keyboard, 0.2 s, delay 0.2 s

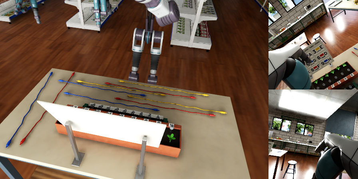R -564 412 1037, 16 69 -71, -39 -62 -69, 83, tips 21 -14 152, 22 125 154, 8 54 93. L -113 302 788, 0 100 0, 21 0 98, 83, tips 21 14 152, 22 -126 154, 8 -54 94. Base. Camera 861, 3 66 75, 100 -4 0

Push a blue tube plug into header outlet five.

R> d22 f32 s18 i4 e1 j1 x1 L> x1
